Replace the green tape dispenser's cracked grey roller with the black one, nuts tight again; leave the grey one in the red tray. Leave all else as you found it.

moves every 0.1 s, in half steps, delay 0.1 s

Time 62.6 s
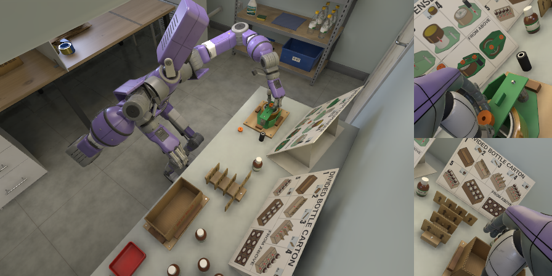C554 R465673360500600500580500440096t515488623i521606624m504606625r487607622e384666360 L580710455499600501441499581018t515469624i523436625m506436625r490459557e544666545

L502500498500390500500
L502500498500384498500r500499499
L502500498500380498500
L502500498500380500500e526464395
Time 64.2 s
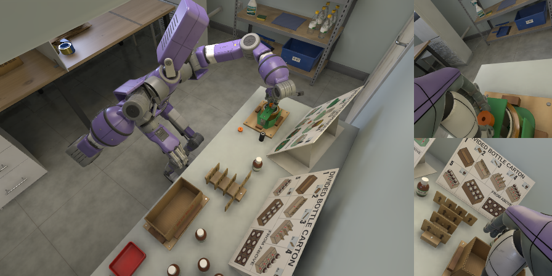C554 R465673360500600500580500440096t515488623i521606624m504606625r487607622e384666360 L580710454501600500511500401018t514470624i523437625m506437625r490457556e551651494

L502500500500502502500t502488497i499505499m500506498
L502500500500508502500t500501500i499500500m501500500e496488499
L502494502500518502500i500499500m501499500e497486506
L500486500500530500500t500501500i500498500m500499500
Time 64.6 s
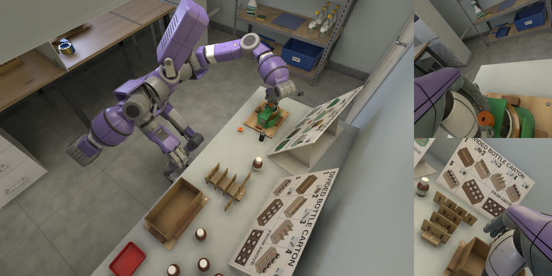C554 R465673360500600500580500440096t515488623i521606624m504606625r487607622e384666360 L580709454501600500507500400021t514472624i523436625m507436625r490457556e550650494

L500482500500556500500t500501500i500498500m500498500
L500486500500588502500t500502500i500496500m500497500
L500494500500608502500t500505500i500495500m500495500r500501504e496476566
L498498500500618500500t501504500r500502506
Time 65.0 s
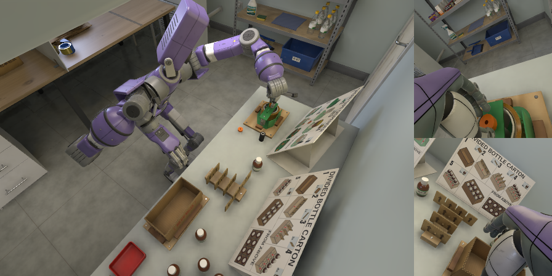C554 R465673360500600500580500440096t515488623i521606624m504606625r487607622e384666360 L580707454500600500460500408026t514474625i523433625m507432625r490457556e550646504

L498500500500618500500r500502507e504520598
L498500500500618502500r500501505e508554609
L500502500500616502500r500500504e503572613
L500500502498616500500
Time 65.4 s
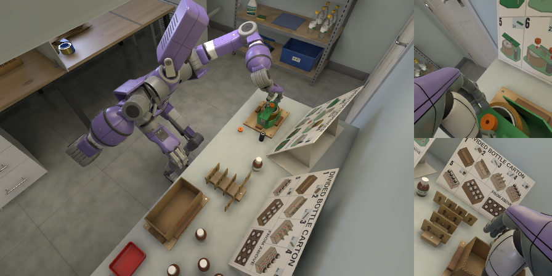C554 R465673360500600500580500440096t515488623i521606624m504606625r487607622e384666360 L580707454499600500405499470032t515477624i523430625m507429625r490460564e550654525

L499500504498618500500
L500500502498618500500
L500502500498612502500
L502502502498606502500
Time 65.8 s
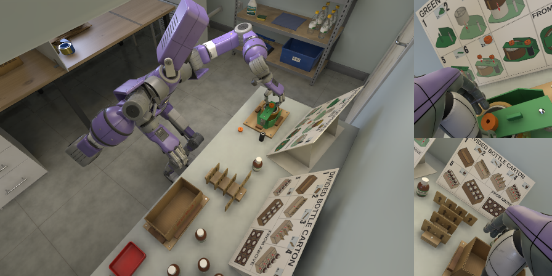C554 R465673360500600500580500440096t515488623i521606624m504606625r487607622e384666360 L580707454500600501414500552033t515477624i523430625m507429625r490459566e545663543

L502500502498602502500
L502500500500600502500
L502500500500600502500e510502481
L502500498500602502500i501500501
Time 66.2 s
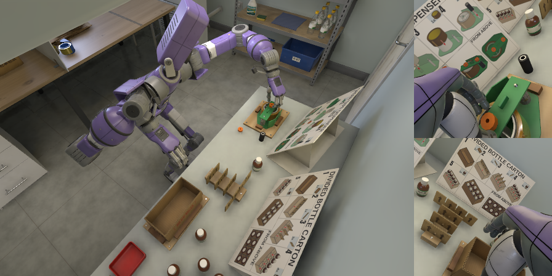C554 R465673360500600500580500440096t515488623i521606624m504606625r487607622e384666360 L580707455500600501471499596033t515477624i523430625m507429625r490459566e545666544

L502498500498606502500e527494442
L500502500500608502500
L502500498500614500500
L500502498500618500500e534496386
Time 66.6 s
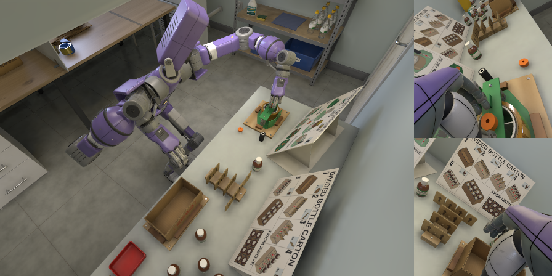C554 R465673360500600500580500440096t515488623i521606624m504606625r487607622e384666360 L580707455500600500545500589033t515477624i524430626m507429625r490459566e551666530

L500502498500620500500
L500500500502604500500
L500500500504582501500
L500502500504568499500e499492429
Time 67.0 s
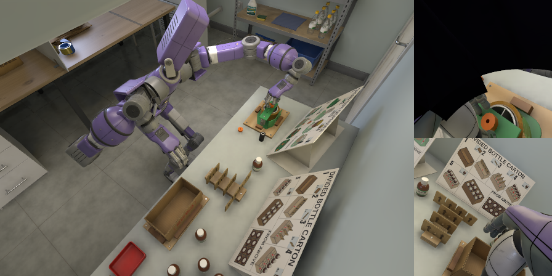C554 R465673360500600500580500440096t515488623i521606624m504606625r487607622e384666360 L580706455500600499595500531033t515477624i524430626m507429625r490459566e555666508

L500504500502560498500e495472442
L500512500502548498500e494472456
L500518500502536498500e496482469
L500516500502518500500e499498484
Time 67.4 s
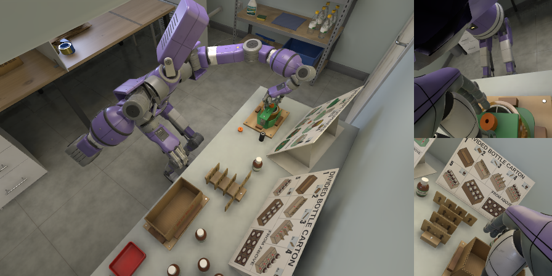C554 R465673360500600500580500440096t515488623i521606624m504606625r487607622e384666360 L580708455500600500600500492033t515477624i524430626m507429625r490459566e554662499

L502504500e501498494
Le500498500
hold
Lt500497500i500505500m500503500
